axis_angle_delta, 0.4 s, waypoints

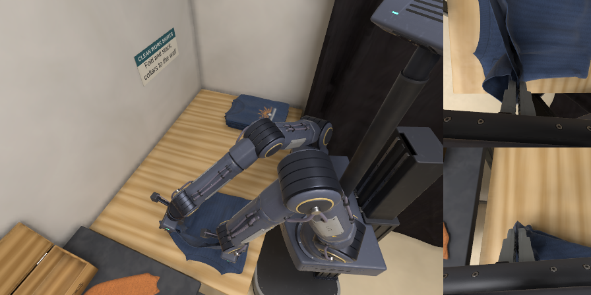R 616 111 134, 52 -7 -85, -16 -99 -2, 4. L 346 180 134, -3 -24 -97, -26 -94 24, 3. Base. Camera 328 483 980, 9 -67 -74, -100 -9 -5

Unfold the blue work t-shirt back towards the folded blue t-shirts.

right position: 0.1 -1.6 2.1; rotation: 0.77 -0.53 -0.36 1.4; gripper: 0.0
left position: -0.3 -1.5 2.1; rotation: -0.91 0.41 -0.05 1.6; gripper: 0.2
base: 0.0 0.0 0.0
